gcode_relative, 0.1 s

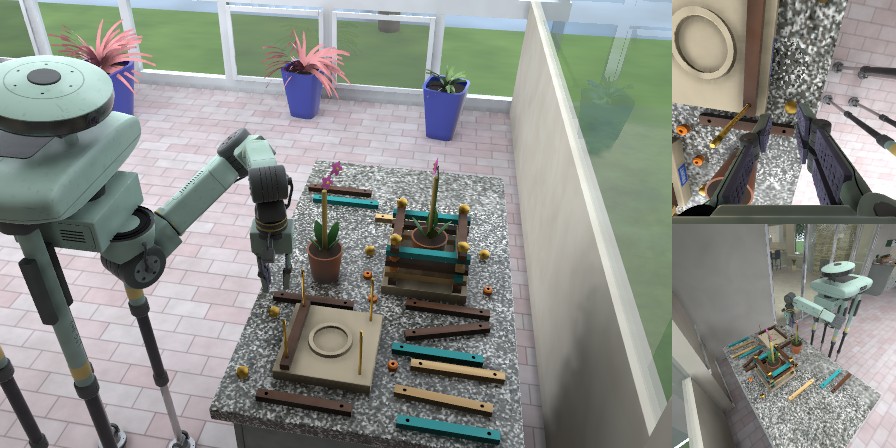R 577 -36 117, 1 0 -100, -99 -15 -1, 29. Base. Camera 873 -952 967, -14 79 -59, 98 18 0

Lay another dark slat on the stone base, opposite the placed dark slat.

G91 G1 X-4.3 Y22.3 Z-1.4 A-0.1 B0.2 C2.8 S29.1
